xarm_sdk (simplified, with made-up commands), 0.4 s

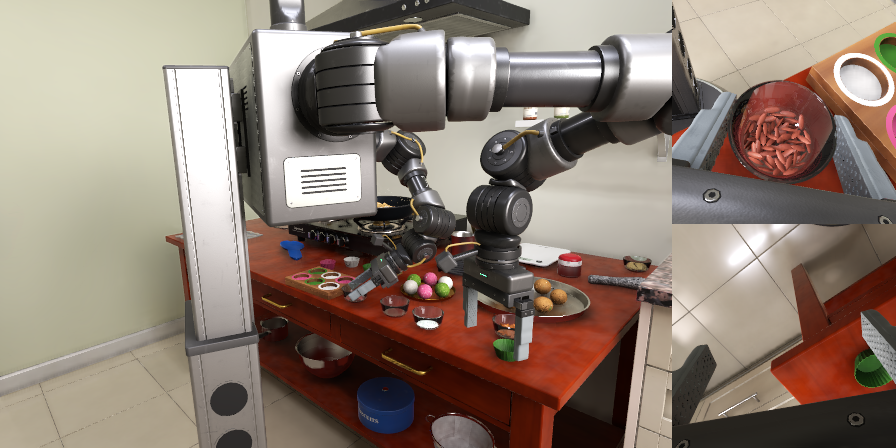R 301 -250 116, 0 0 -100, 0 100 0, 110. L 241 223 36, -77 30 -56, 36 93 0, 70. Base. Camera -141 -766 451, 32 92 -21, 94 -33 -4
right.set_servo_cartesian([301.1, -249.7, 116.0, 179.8, 0.2, 180.0])
right.set_gripper_position(850)
left.set_servo_cartesian([241.3, 223.0, 36.2, -179.9, -56.0, 159.0])
left.set_gripper_position(538)
base.move(0.0, 0.0, 0.0)

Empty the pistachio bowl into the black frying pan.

right.set_servo_cartesian([300.8, -249.8, 116.2, 179.8, 0.2, 180.0])
left.set_servo_cartesian([241.0, 223.0, 77.5, -179.9, -56.0, 159.0])
left.set_gripper_position(510)
